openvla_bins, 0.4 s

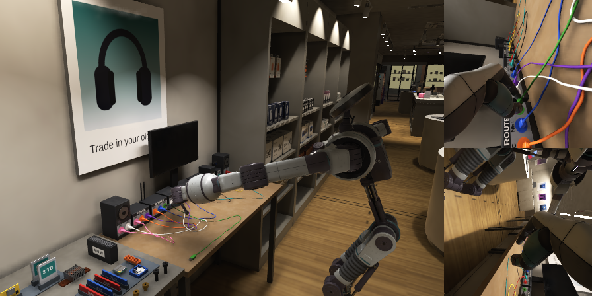R 571 185 2203, -75 66 8, 0 12 -99, 16, tips 21 33 153, 23 84 155, 9 54 92. L -295 341 1834, -64 53 56, -47 32 -82, 1, tips 17 -42 153, 24 -72 155, 9 -55 78. Base. Camera 835, 1 -97 -24

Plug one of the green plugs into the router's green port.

128 128 128 128 128 128 35 128 128 128 128 128 128 128 128 128 121 131 135 128 131 130 0 127 136 131 126 120 131 128 128 128 128 128 128
